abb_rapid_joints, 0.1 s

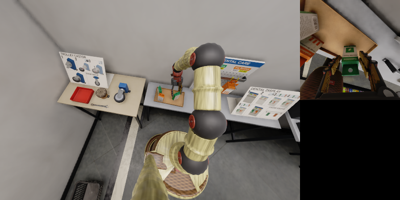R joints -11 34 23 88 -11 53 162, 554 58 94, -27 -20 -94, 60 -80 0, 68. Torso joints 274. Base. Camera 39 206 944, 42 9 -90, 21 -98 0
MoveAbsJ [-10.6,34.4,22.8,88.3,-10.6,52.7,161.9], vmax, fine, tool0;
g_MoveTo 67.9;
Set_torso [274.3];
Set_base [0.0,0.0,0.0];

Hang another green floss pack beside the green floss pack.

MoveAbsJ [-10.5,34.6,22.7,88.2,-10.4,53.0,161.5], vmax, fine, tool0;
g_MoveTo 53.9;
Set_base [0.0,0.1,0.0];
